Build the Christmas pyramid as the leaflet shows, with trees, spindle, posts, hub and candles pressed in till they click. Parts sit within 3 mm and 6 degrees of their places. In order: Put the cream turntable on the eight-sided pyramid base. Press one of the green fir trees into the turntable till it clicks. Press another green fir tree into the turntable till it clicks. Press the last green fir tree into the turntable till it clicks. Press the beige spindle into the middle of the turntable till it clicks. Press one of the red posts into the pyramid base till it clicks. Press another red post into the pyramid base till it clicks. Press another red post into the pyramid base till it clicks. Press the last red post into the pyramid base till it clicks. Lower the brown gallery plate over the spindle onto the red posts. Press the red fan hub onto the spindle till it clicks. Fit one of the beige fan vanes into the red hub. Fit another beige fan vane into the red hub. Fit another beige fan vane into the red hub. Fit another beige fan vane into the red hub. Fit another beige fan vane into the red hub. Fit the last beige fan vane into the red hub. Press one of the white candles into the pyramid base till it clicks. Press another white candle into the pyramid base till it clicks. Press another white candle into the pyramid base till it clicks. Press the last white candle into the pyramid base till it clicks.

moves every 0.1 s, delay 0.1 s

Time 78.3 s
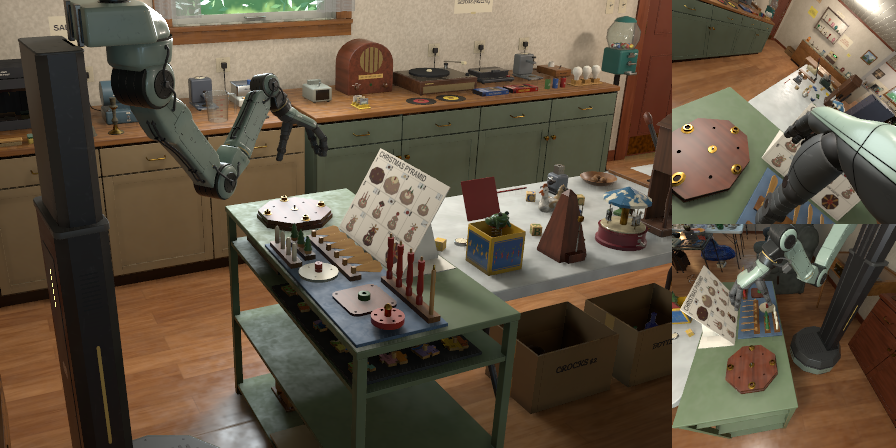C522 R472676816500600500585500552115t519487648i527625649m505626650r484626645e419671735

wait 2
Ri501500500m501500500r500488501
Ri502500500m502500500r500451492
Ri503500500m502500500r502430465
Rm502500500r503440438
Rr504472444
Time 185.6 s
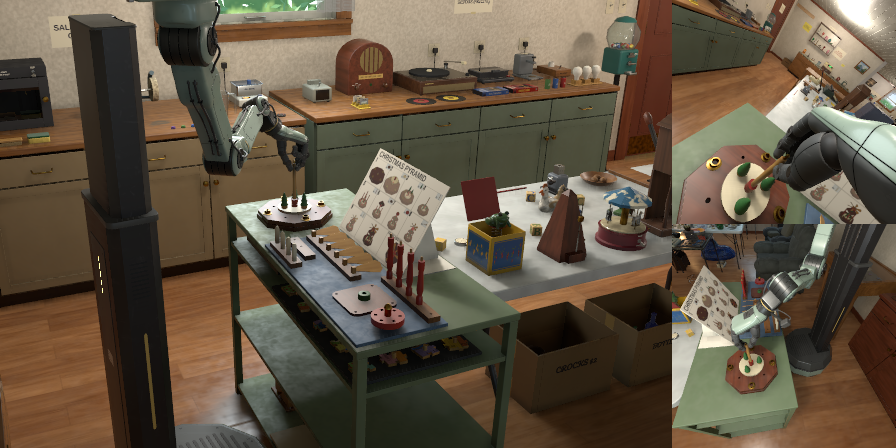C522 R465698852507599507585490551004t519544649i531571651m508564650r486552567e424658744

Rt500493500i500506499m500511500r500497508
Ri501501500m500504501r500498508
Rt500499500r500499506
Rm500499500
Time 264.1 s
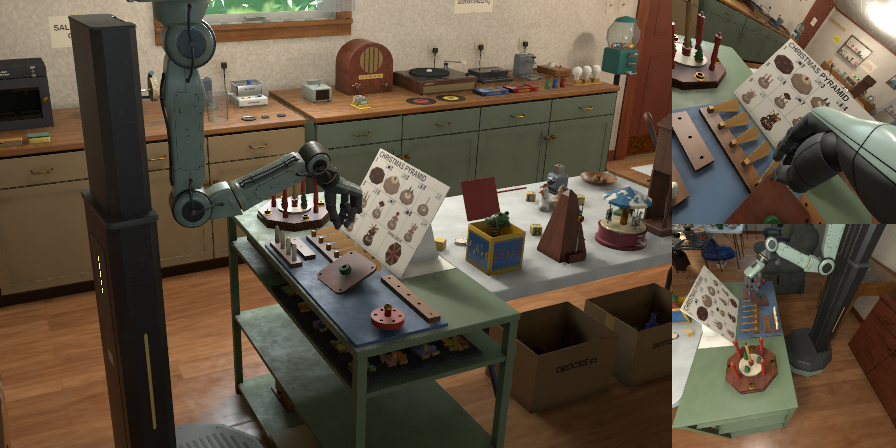C522 R506706746502600503566496575003t520543648i531566650m508566650r487548579e410673691

Rt500505500
Rt499500500i500502500m500502500
R500496500500499500500t500495500i500507500m500508500
R500490498500497499500t500491500i500511500m500511500
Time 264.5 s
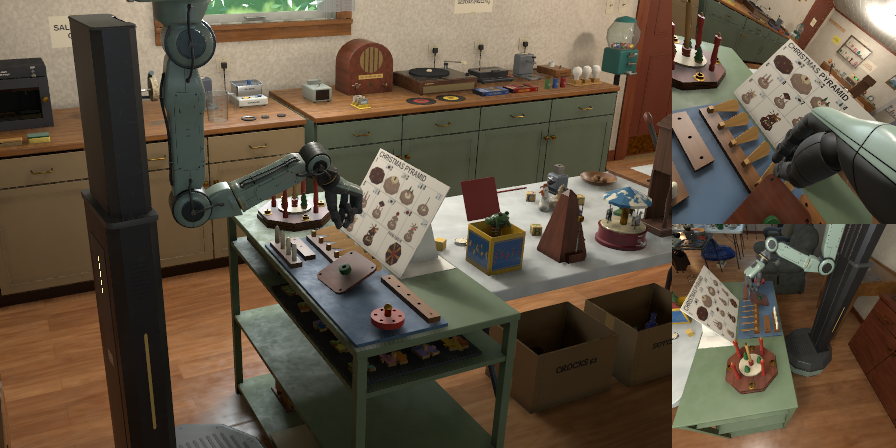C522 R506706746502600504566496575000t519547649i530563650m508564650r487548580e410673691

R499483495500494497500t500489500i500512500m500511500
R498478492499490496500t500489500i500512500m500511500
R497478488499486494500t500489500i500511500m500511500
R496482484499484494500t500489500i500511500m500511500
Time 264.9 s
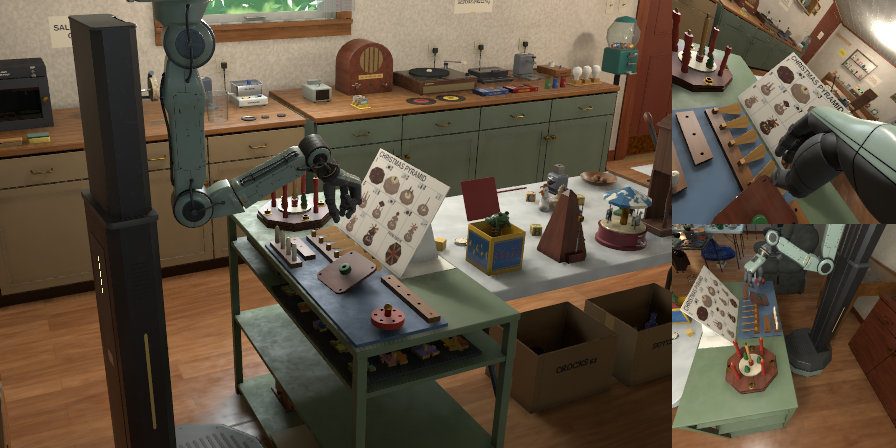C522 R506697743507600504556493582024t519535649i530578650m508578650r487548580e411673691

R494490482499484494500t500490500i500509500m500509500
R494496482499484494500
R495503481499483494500
R496508481500483494500
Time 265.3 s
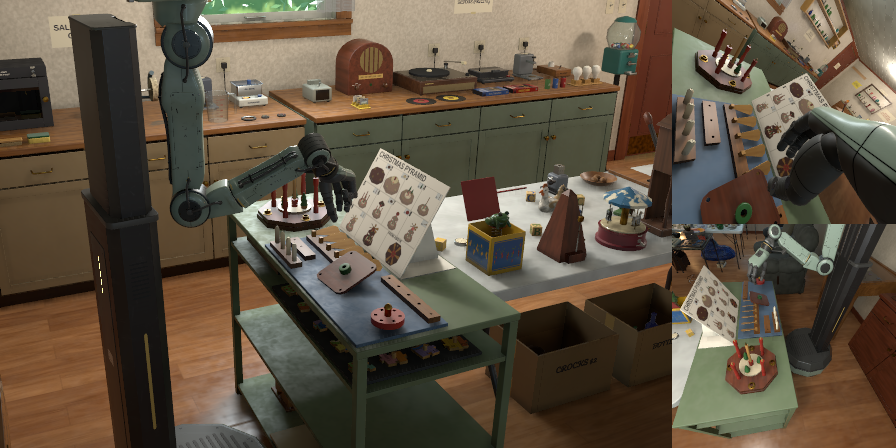C522 R504694735517598506533489594045t519524649i530588650m508588650r487548580e410673692

R496514482500484494500
R496518483500484493500
R497522484500484493500
R499526485500484494500
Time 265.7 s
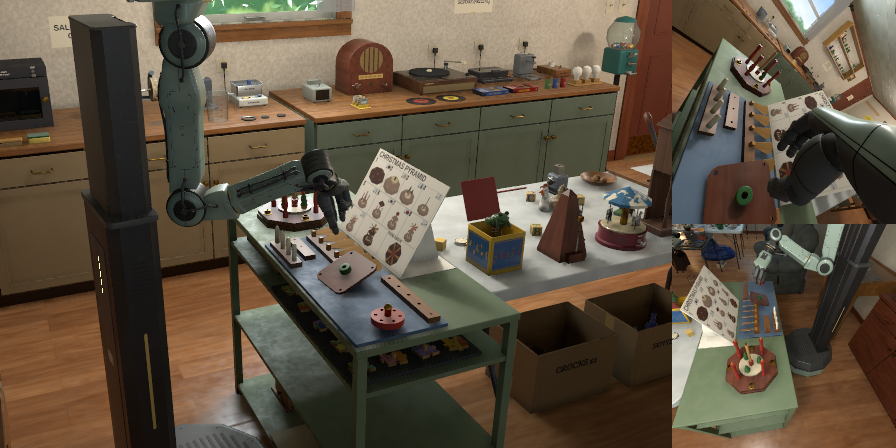C522 R503700728525596512507485599046t519523649i530589650m508589650r487548580e409673692

R501530488500484494500
R503533490500484494500
R505534493500485494500
R507534497500486495500
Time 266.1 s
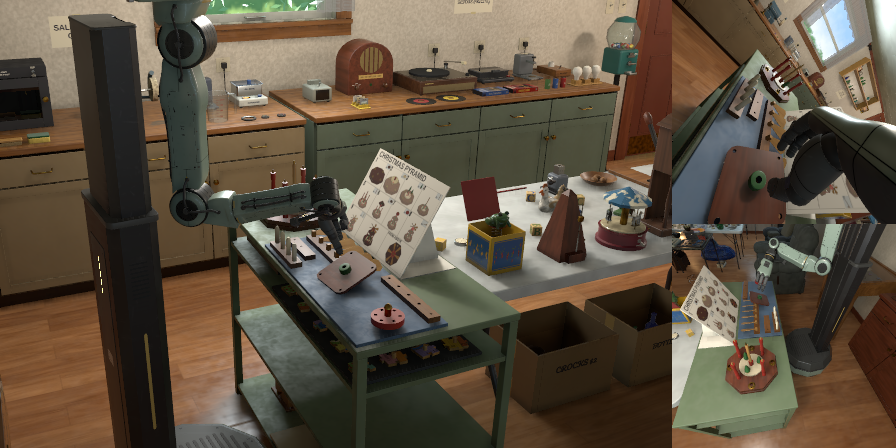C522 R503712723530594519485485598046t519523649i531589650m508589650r487548580e412673693

R507527500500490496500
R505518501500495498500
R503509501
R501503501
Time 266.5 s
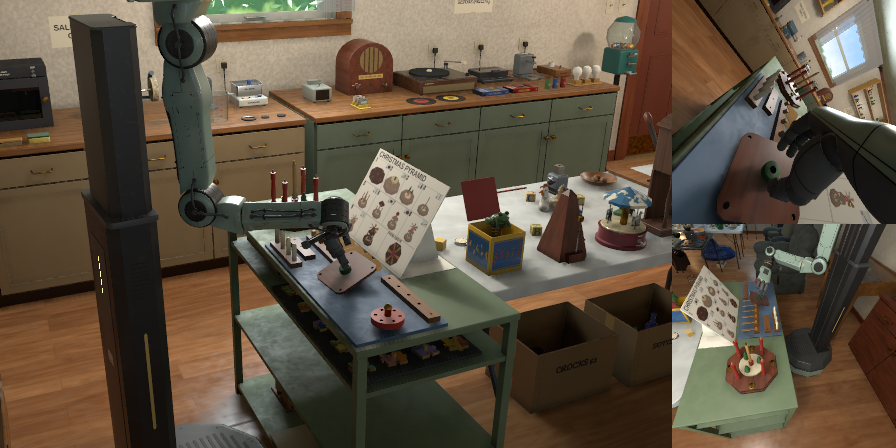C522 R506724723532592525469485594046t519523649i531589650m508589650r487548580e417673692

hold
hold
hold
R501503500
R502506501
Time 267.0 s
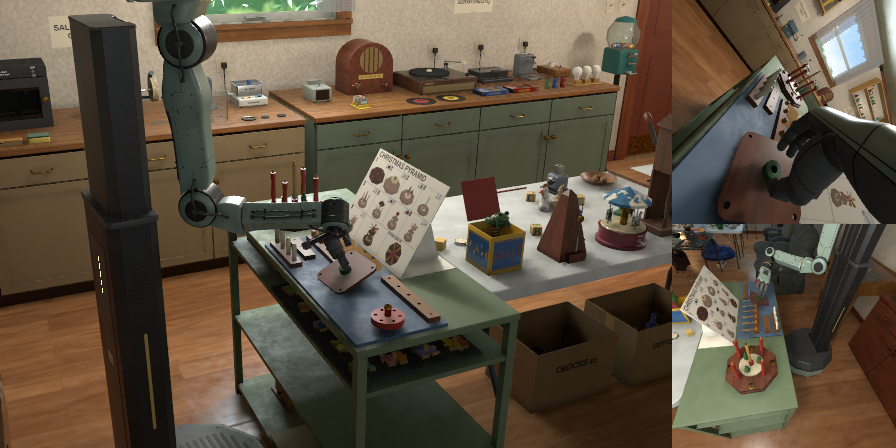C522 R507725723532592524469486594046t519523649i531589650m508589650r487548580e417673692

R503508502
R503510503499500500500
R503510502
R502507501
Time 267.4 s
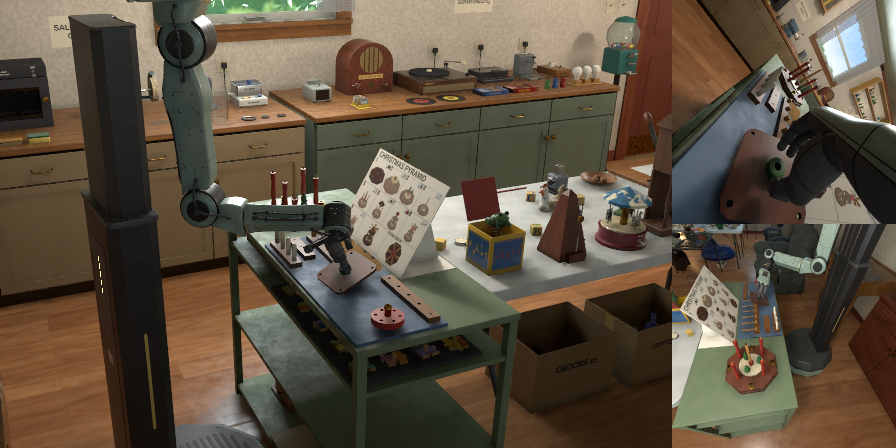C522 R508728724532592524469486594046t519523649i531589650m508589650r487548580e419673692

R501503500
hold
R500500500
Rt500503500i500498500m500499500
Rt500506500i500495500m500495500
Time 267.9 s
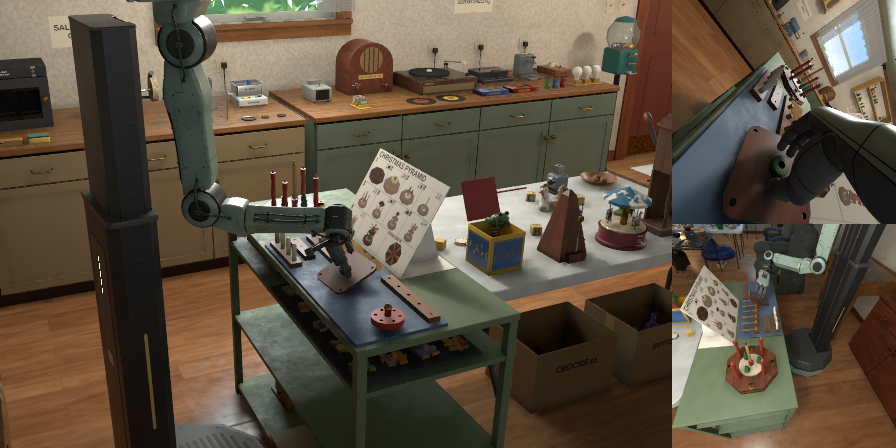C522 R508730724532592524469486594046t519523649i531589650m508589650r487548580e419673692

hold
Rt500504500i500495500m500495500
Rt500504500i500495500m500495500
Ri500495500m500495500
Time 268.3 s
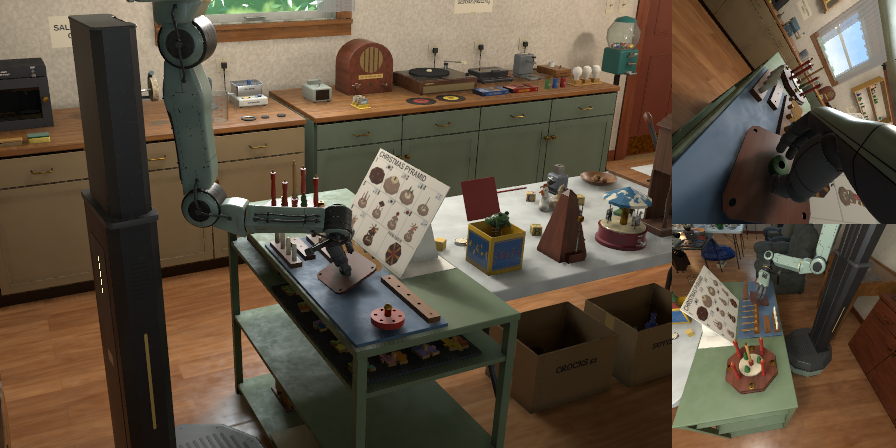C522 R508730724532592524469487594036t520528649i530584650m508584650r487548580e419673692

Rt500504500i500495500m500495500
Rt500499500i500495500m500495500
Ri500495500m500495500
Rt500502500i500499500m501500500
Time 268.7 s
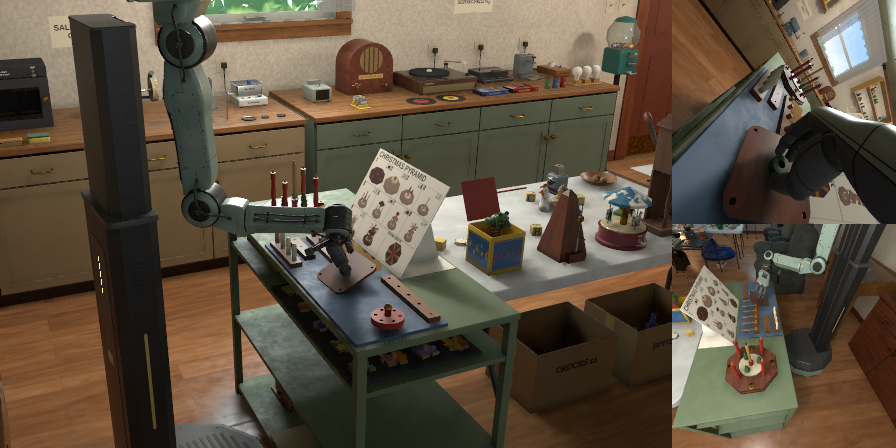C522 R508730724532592524469487594027t520531649i531578650m508578650r487548580e419673692

Rt501511498i500498499m500499499r500500499
Rt501519496i499496498m500496498r500500496
Rt501518495i499493498m499493497
Rt500512497i499494498m500493497r500500496
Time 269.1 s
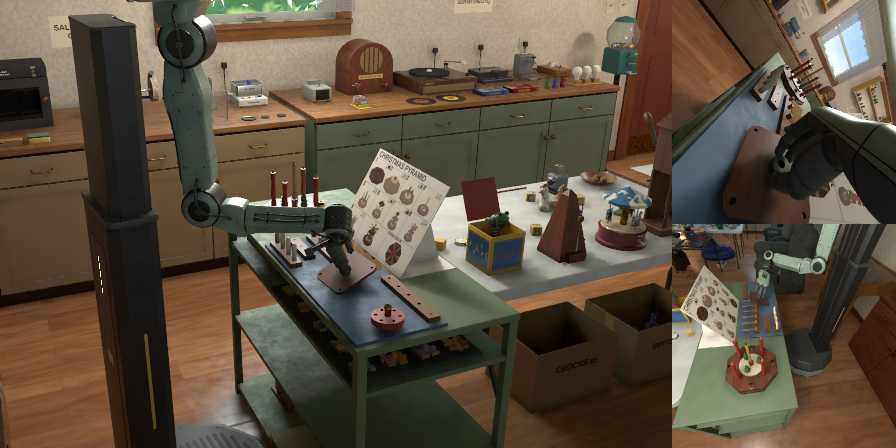C522 R508730724532592524469487594025t520533649i531577650m508578650r487548578e419673692

Rr500500497
R500496500r500500497
R500491500m500494498r500501497
R500488500t501512497r500501497
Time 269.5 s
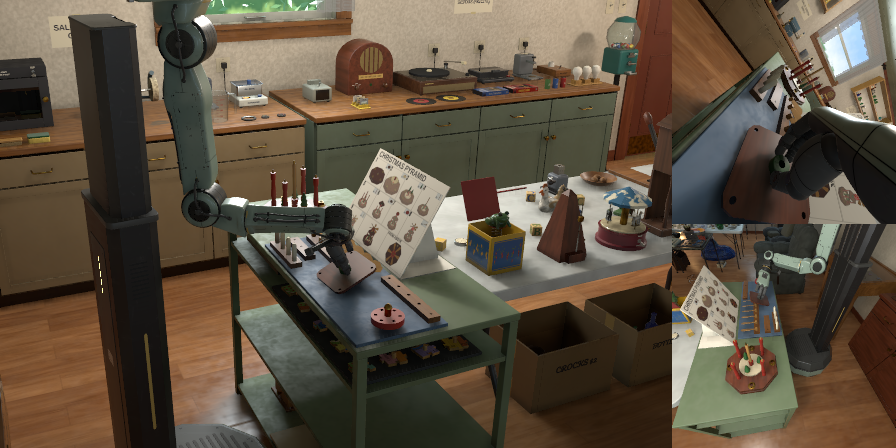C522 R508729724532592524469487594024t520533648i531576650m508578650r487548574e419673692

R500486500
R500487500t501514496i499494498m499493497r500501497
R500490500t501516496i499493498m499492497r500501497
R500494500t501518495i499492498m500491497
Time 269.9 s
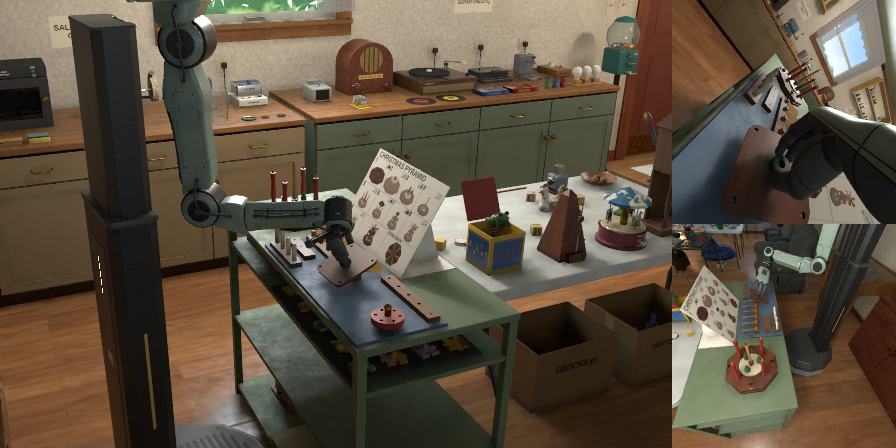C522 R508724724532592524469487594024t520533648i531576649m508578650r487550570e419673692

Rr500502498
hold
hold
R499497505
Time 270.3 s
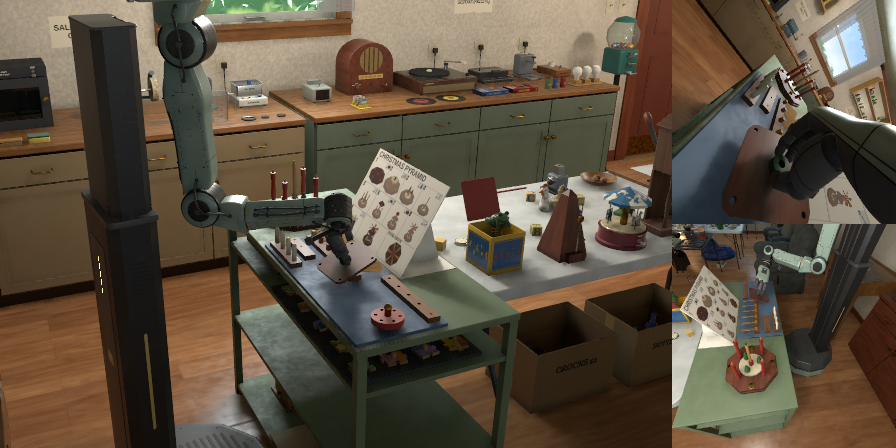C522 R508722724532592524469487594024t520534648i531576650m508578650r486552567e419673692

R497494511
R493491522
R490487532500499501500
R488484540499499501500
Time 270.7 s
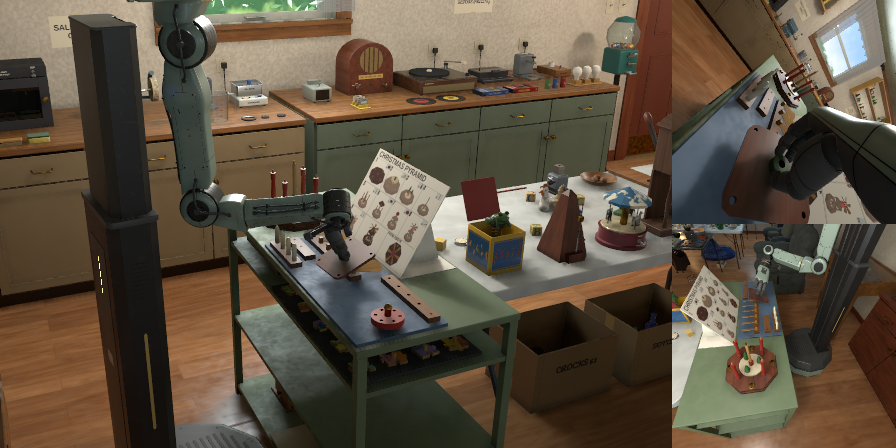C522 R507720730532592523469487594024t520534648i531576650m508578650r486552567e417673692

R487481545499499501500
R486481547500499502500
R486481547
R486480547500499502500
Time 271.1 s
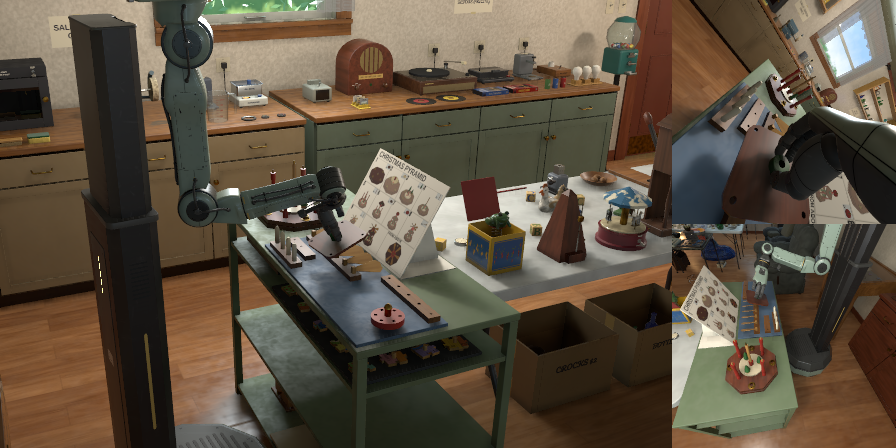C522 R502714746530593522468488594024t520534648i531576650m508578650r486552567e415673692

R486479547500499502500
R486479547500499502500
R487479547500499502500
R487478547500499503500
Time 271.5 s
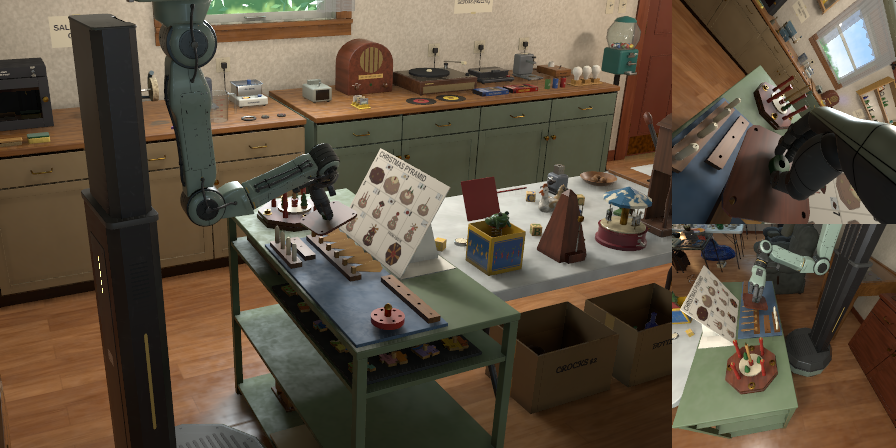C522 R495705766527594520468489594024t520534648i531576650m508578650r486552567e419673694

R487477546500499503500
R487477546500500503500
R486477546499500503500
R486477546499500503500
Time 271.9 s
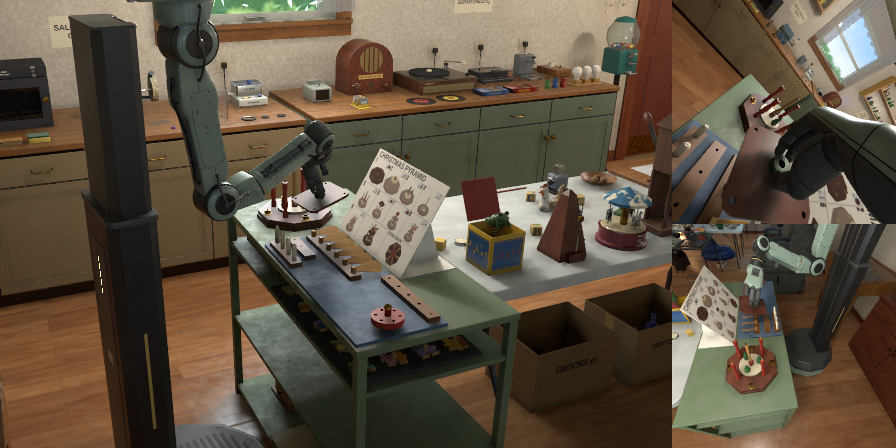C522 R488695789523596518467490594024t520534648i531576650m508578650r486552567e426672701

R487477546499500504500
R487477546498500504500
R487476546498500504500
R486477546498501505500
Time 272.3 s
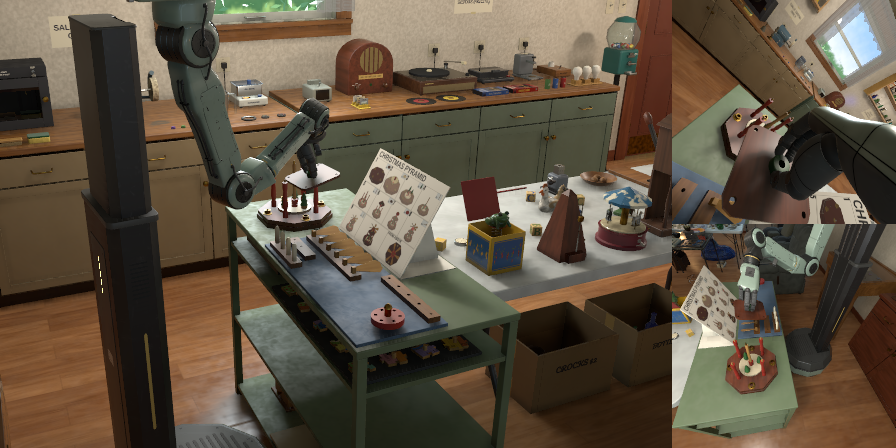C522 R481685809518597515468492594024t520534648i531576650m508578650r486552567e435668715

R486479546498502506500
R485482547498503506500
R485487548497503506500
R484496548497504506500
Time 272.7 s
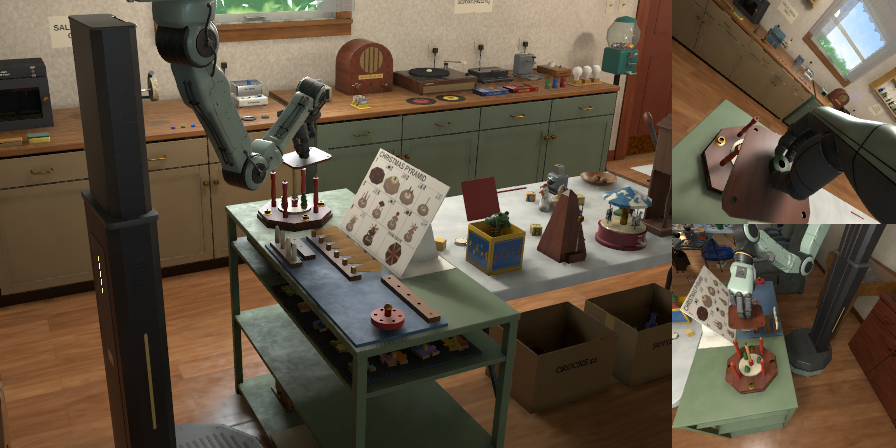C522 R475677826511599510471493595024t520534648i531576650m508578650r486552567e441661732

R485504547498505506500
R487515540499504504500
R490521530500503503500
R495521516t502517496m499490496
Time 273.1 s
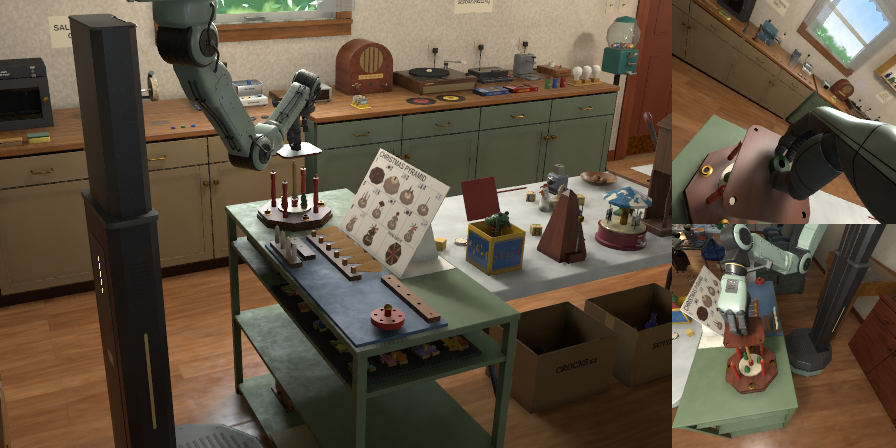C522 R468677847502600504477497597024t520534648i531576650m508578650r486552567e442653746

R499515505
R501509499
hold
hold
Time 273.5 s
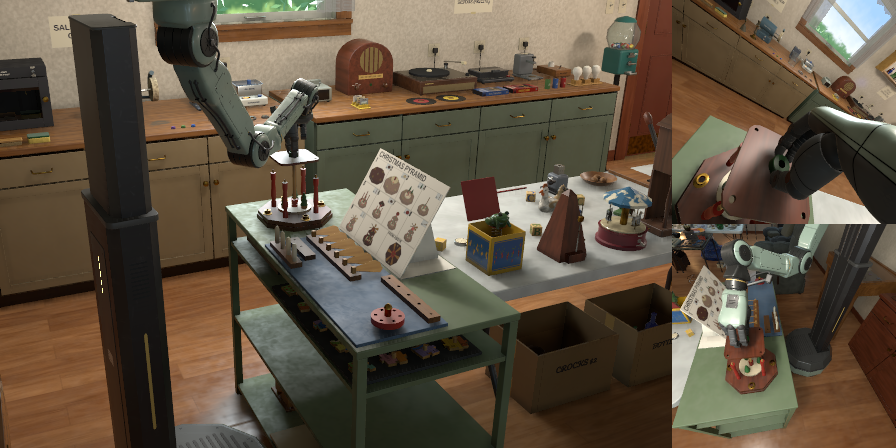C522 R465685853500600504479497598024t520534649i531576650m508577650r486552567e441652748

hold
hold
hold
R501500499499500501500
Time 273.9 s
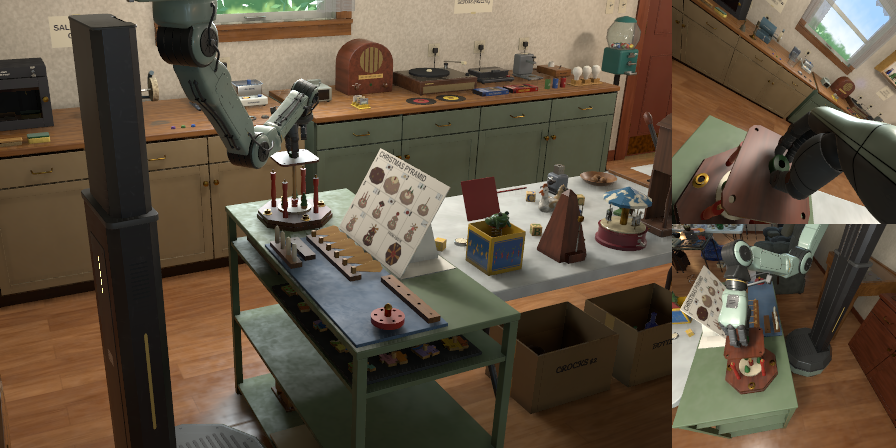C522 R466685853501600504479496598024t520534649i531576650m508577650r486552567e441653747

R501502500
R501504500
R501505500
R500505500
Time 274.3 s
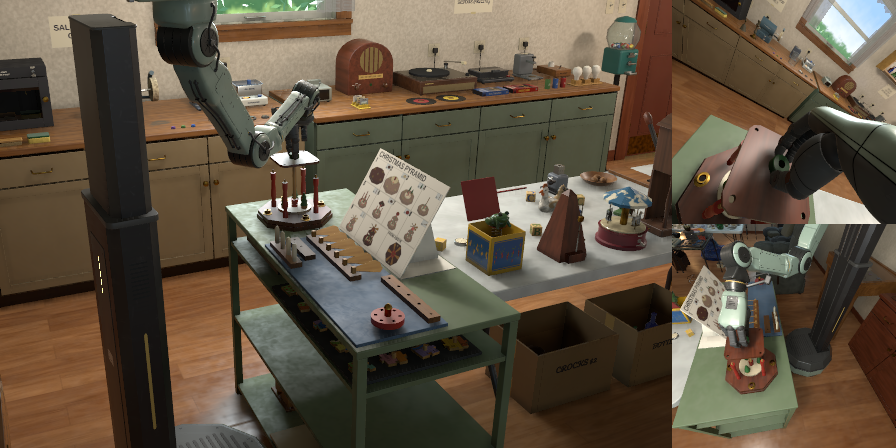C522 R466687853500600503479497598024t520534649i531576650m508577650r486552567e442652748

R500505500
R500505499
R500505499
R500506500
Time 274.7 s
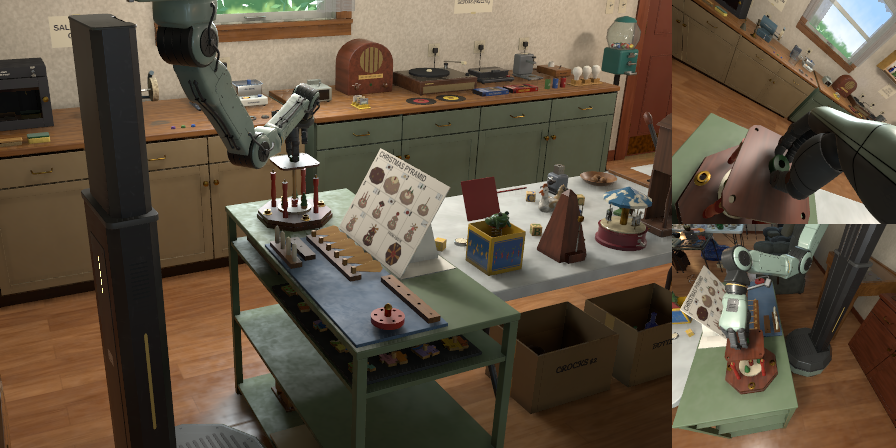C522 R466689853500600503479497598024t520534649i531576650m508577650r486552567e441653747

R500506500
R500505500
R500505500
R500505499
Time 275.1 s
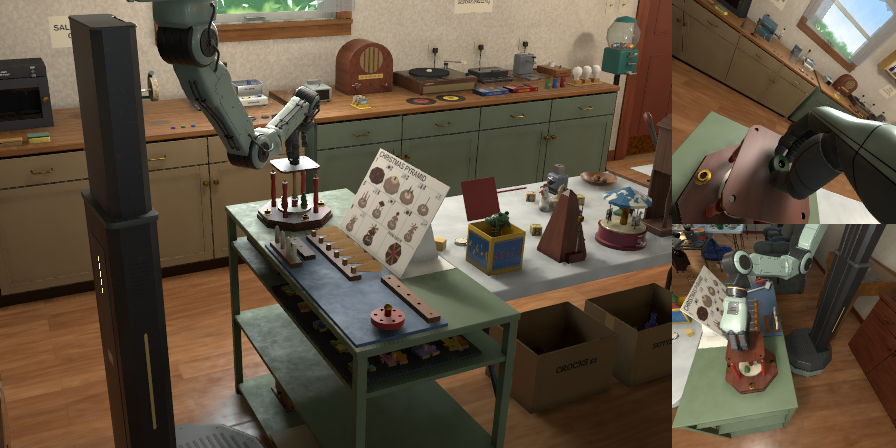C522 R466692853500600503479497598024t520534649i531576650m508577650r486552567e441653747

R500505499
R500505500
R500505500
R500505500
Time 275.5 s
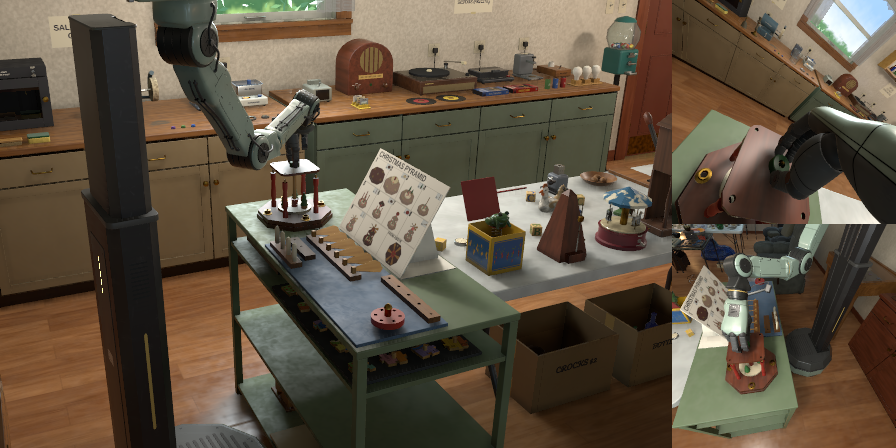C522 R466694853500600503479497598024t520534649i531576650m508577650r486552567e441653746

R500505500
R500505500
R500505499
R500505499
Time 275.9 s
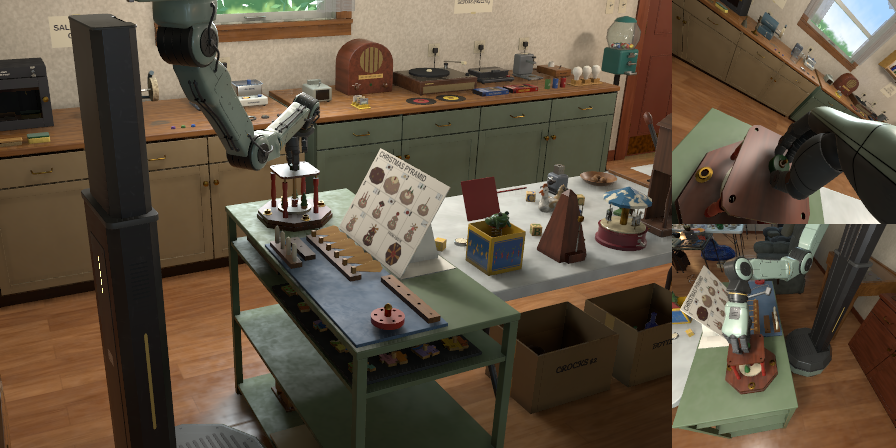C522 R466697853500600503479497598024t520534649i531576650m508577650r486552567e441654746

R500505500
R500505500t500517495
R500506500
R500505500
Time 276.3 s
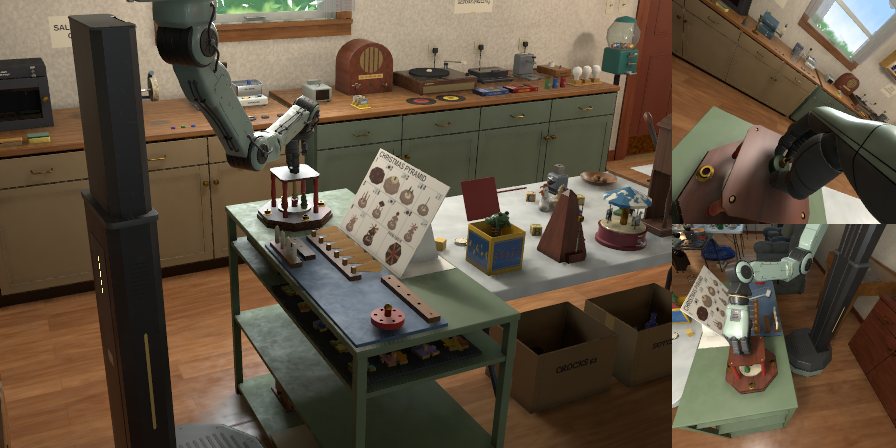C522 R466699853500600503479497598024t520534649i531576650m508577649r486552567e441654746

R500503500
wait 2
Rt500510498i499496499m500495498
Rt500501500i500499500m500499500
Rt500499500i500501500m500501500
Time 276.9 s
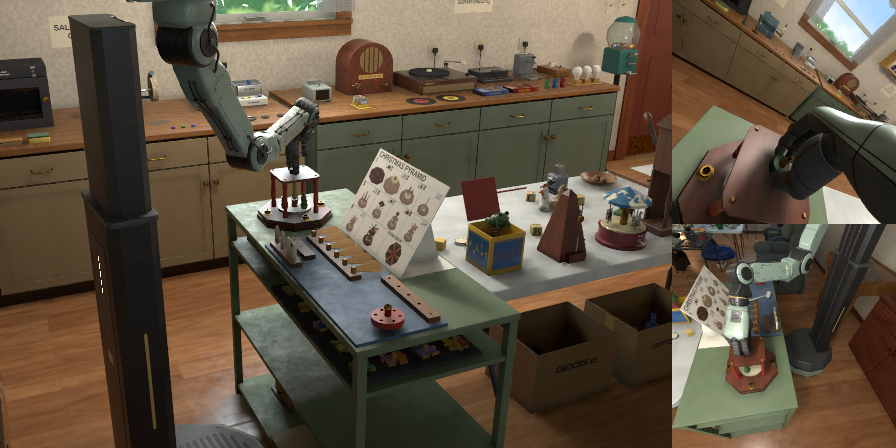C522 R466700853500600503479497598024t520534648i531576650m508577649r486552567e441654745

hold
Rt500499500i500501500m500501500
Ri500501500m500501500
Rt500495500i500505500m500505500
Rt500491500i500510500m500509500r500498505
Rt499489500r500496508
Rt499490500r500497509
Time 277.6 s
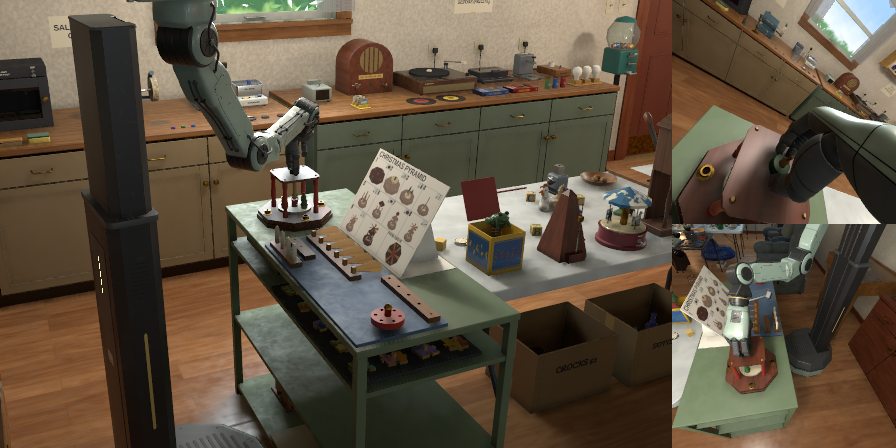C522 R466700853500600503479497598038t520527648i531584650m508585650r487551570e441654745

Ri499502500r500499507
Rr500500505
R500498500
R500492500
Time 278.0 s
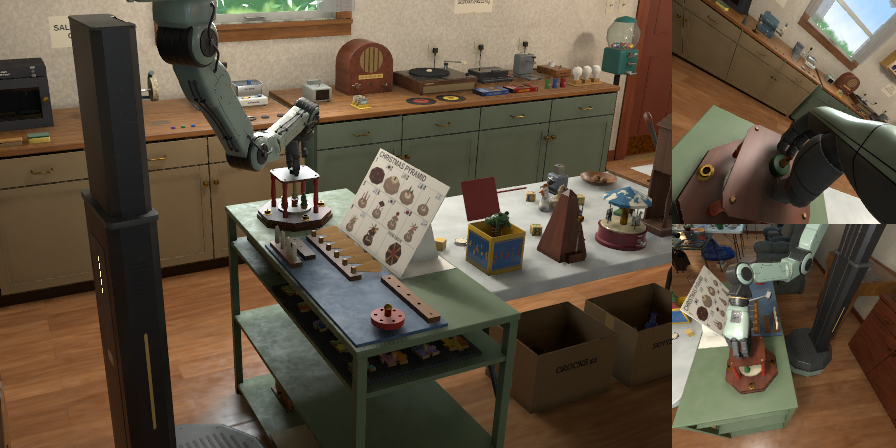C522 R466700853500600503479497598048t519521648i530588650m508588650r487548579e441654745

R501482499t500504500i500497500m500497500
R502470496t500506500i500495500m500495500
R505464488500501500500
R509466476500503500500t500505500i500497500
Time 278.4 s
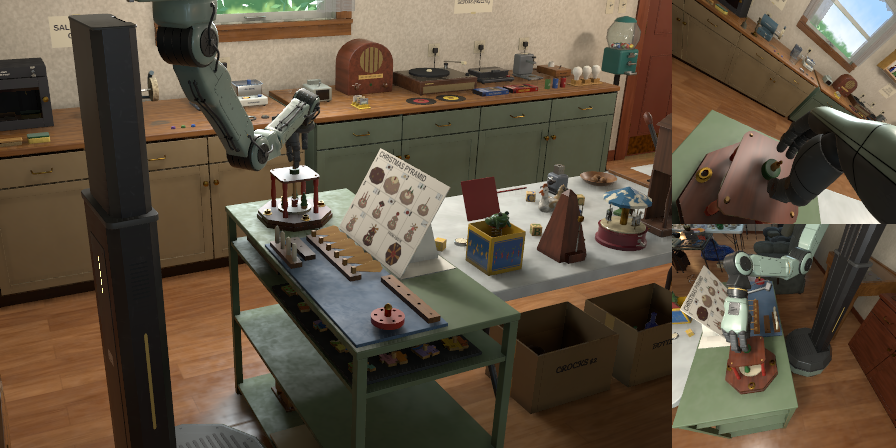C522 R467691852500600504479496598041t519524649i530584650m508585650r487548579e441654746

R513474465500505501500t500504500
R517484456499507501500t500504500
R519494451499507501500t500502500i500499500m500498500
R520500450499508501500t501507499i500496499m500495499r500500498
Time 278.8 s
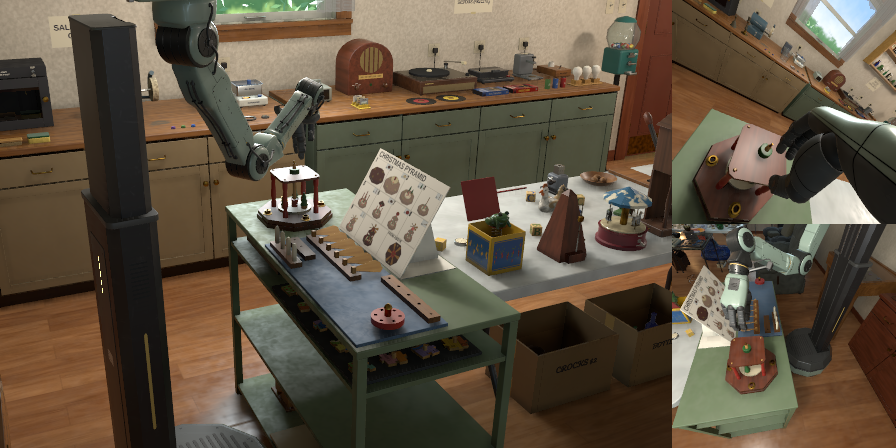C522 R473681836500600504488496599035t519528649i530583650m508583650r487548579e441658738

R519504450499508500500t500501500i501500500m501500500r500500501
R519508450499508500500i500501500m500501500r500500501
R519510450499509501500
R519511451499509501500
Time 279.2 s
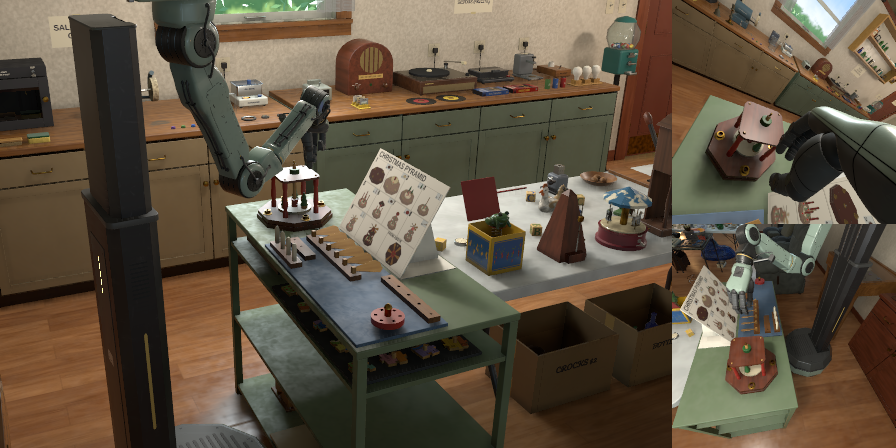C522 R481682817500600505499495600031t520531648i531581650m508582650r487548580e439665723

R520512451499510500500
R520513451499510500500
R519514451499510500500
R519514451499510500500
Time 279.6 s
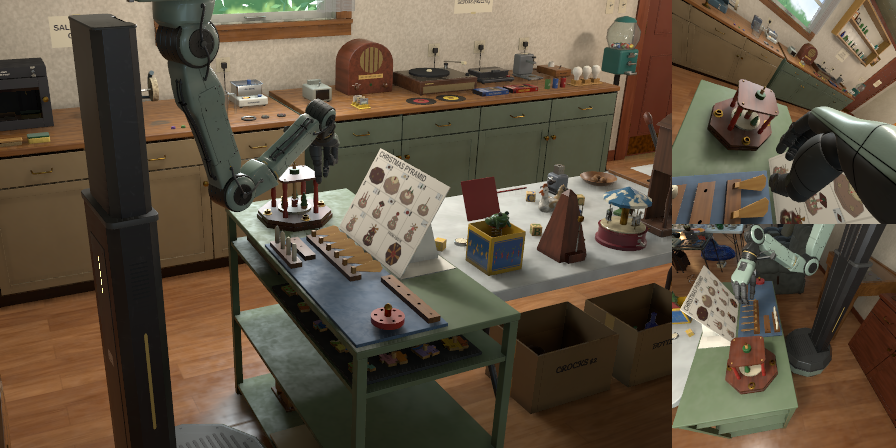C522 R490687795500600505513495599033t520530649i530582650m508582650r487548580e434669710

R519514451499511499500
R518514451500511499500
R518514450500511500500
R518513450499511500500
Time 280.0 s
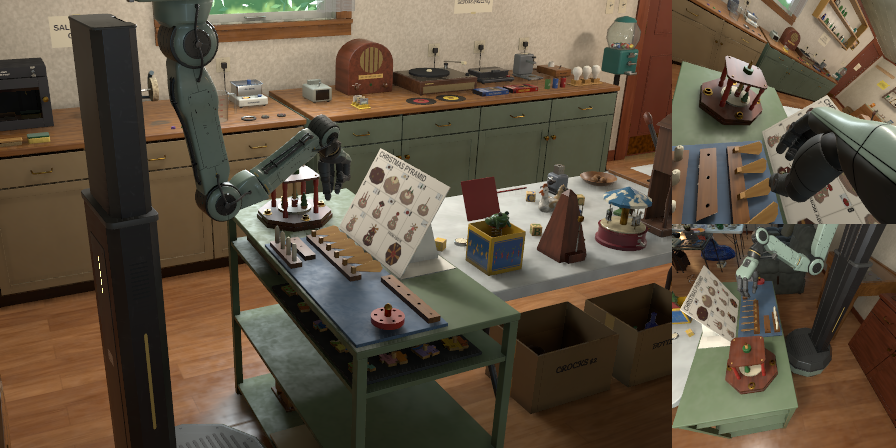C522 R499693772501600506531494595033t520530649i530582650m508582650r487548580e427672699

R518513451499511500500
R517513451499512499500
R517513451499511499500
R517512450499511500500
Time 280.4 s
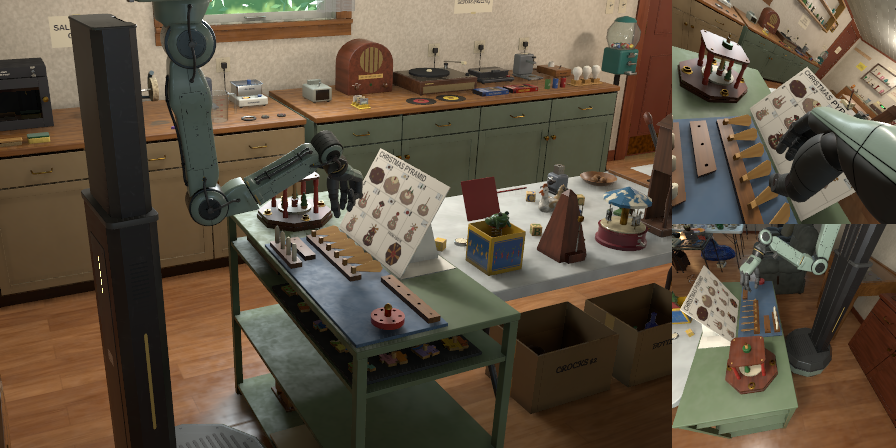C522 R507698753502600506545494589033t520530649i530582650m508582650r487548580e420673694

R517512450499511500500
R516512450499511499500
R516512449499510499500
R516512449499510500500
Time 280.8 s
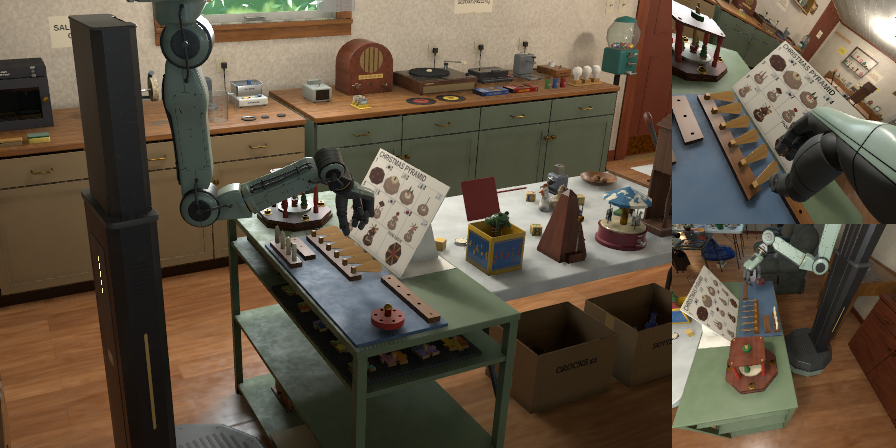C522 R515703729503600506560493580033t520530649i530582650m508582650r487548580e417673692

R517512450499510500500
R517512450498509499500
R516512449498509499500
R515512449499509500500
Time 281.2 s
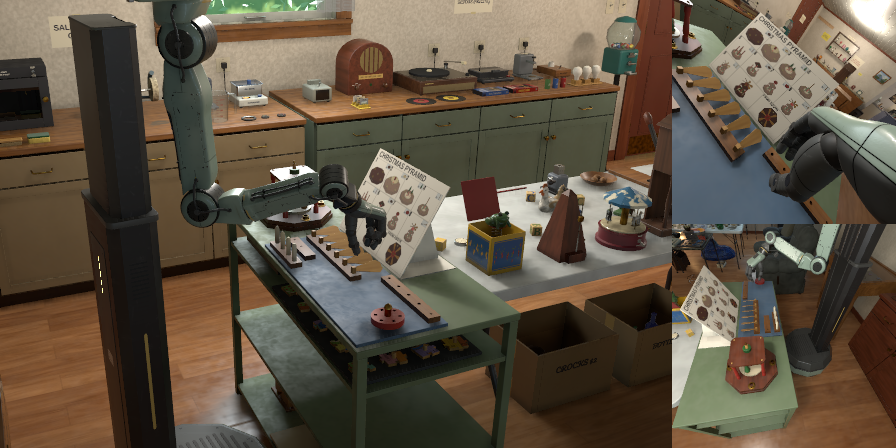C522 R522708709504600506569493572033t520530649i530582650m508582650r487548580e419673692

R515512449499509500500
R515512449499508500500
R515512450499508500500
R515513451499508500500
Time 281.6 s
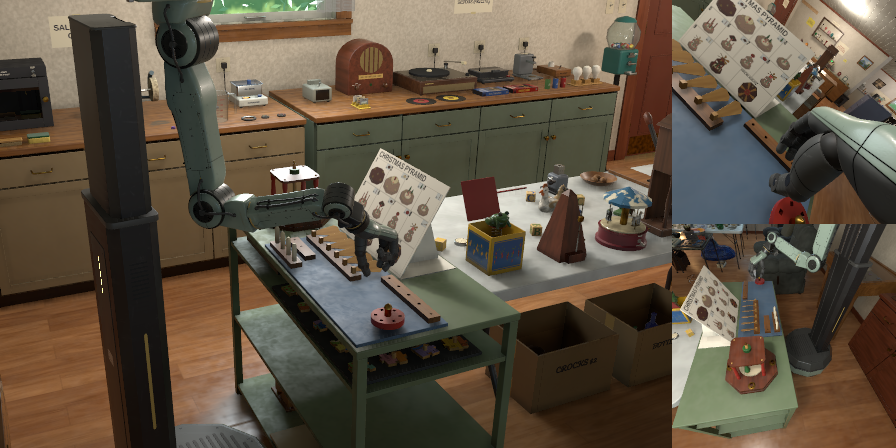C522 R529714685505600505579493561033t520530649i530582650m508582650r487548580e425672689

R514513454499507499500
R512511460499506499500
R509509471498504500500
R505507484498502500500
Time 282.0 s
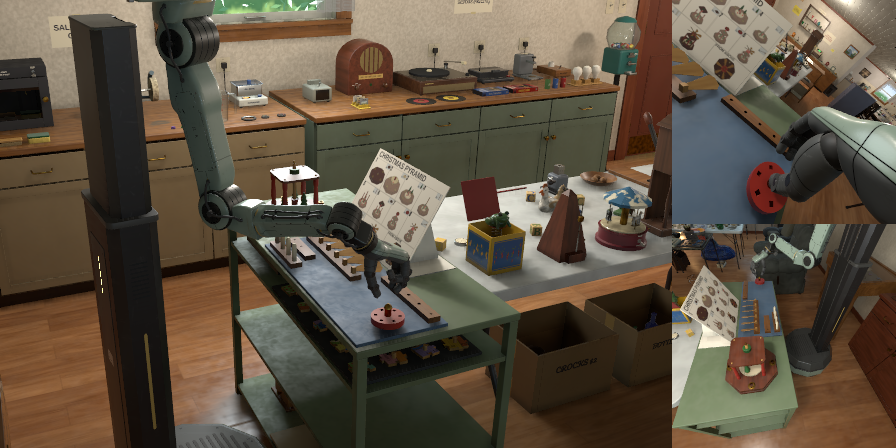C522 R535719666506600505585492553033t520530649i530582650m508582650r487548580e432671683

R502505494499501500500
R500503499
hold
hold
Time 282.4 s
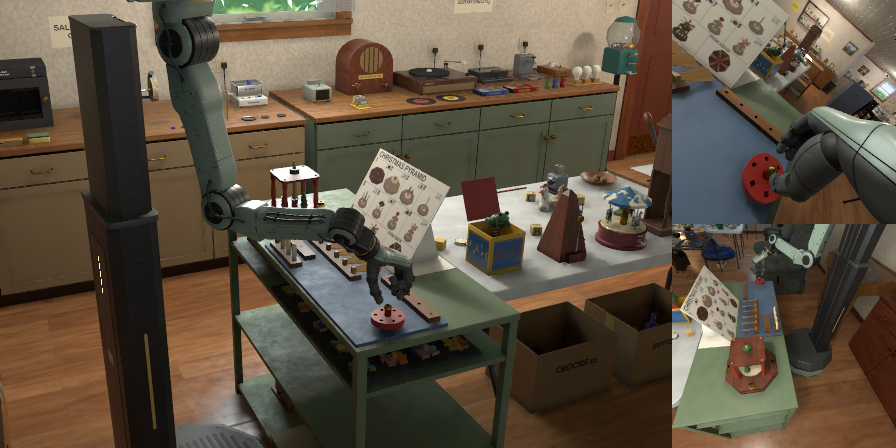C522 R536721663506600504585493552033t520530649i530582650m508582650r487548580e434670682

hold
hold
R500505500
R500511500
R500515500500501500500
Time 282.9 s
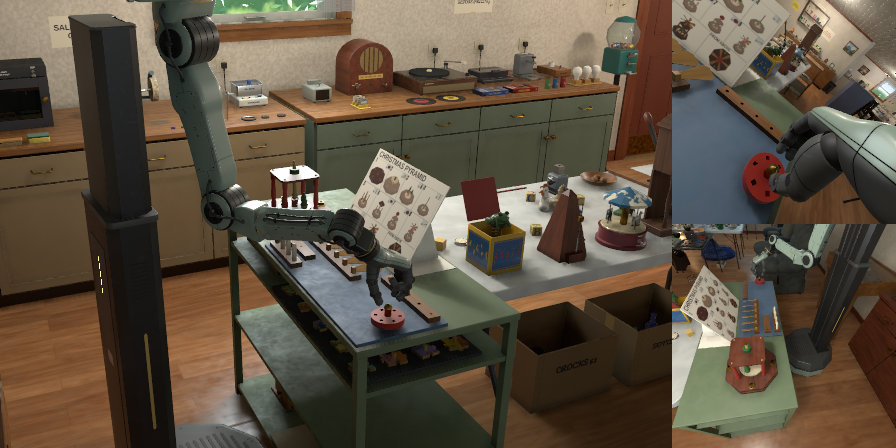C522 R536722663506600504585493552033t520530649i530582650m508582650r487548580e434670682

R501517500
R500516500
R500513500
R500507500
